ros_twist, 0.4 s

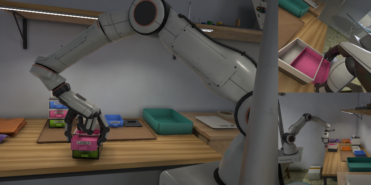R 528 311 95, 1 -1 -100, -35 -94 1, 90, tips 21 10 177, 34 121 178, 9 121 178, -14 55 84, -31 59 72. Base. Camera -259 461 421, 90 -41 -17, -40 -91 7

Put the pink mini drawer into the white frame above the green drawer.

twist: {linear: {x: 0.000, y: 0.000, z: 0.000}, angular: {x: 0.00, y: 0.00, z: 0.00}}
gripper: {position: 0.105}
thumb: {thumb_x: -0.004, thumb_y: -0.109, thumb_z: 0.008}
index: {index_x: 0.003, index_y: 0.065, index_z: 0.002}
middle: {middle_x: 0.001, middle_y: 0.067, middle_z: 0.006}
ring: {ring_x: 0.004, ring_y: -0.001, ring_z: 0.009}
little: {little_x: -0.003, little_y: -0.004, little_z: 0.009}
cmd_vel: {linear: {x: 0.000, y: 0.000}, angular: {z: 0.000}}
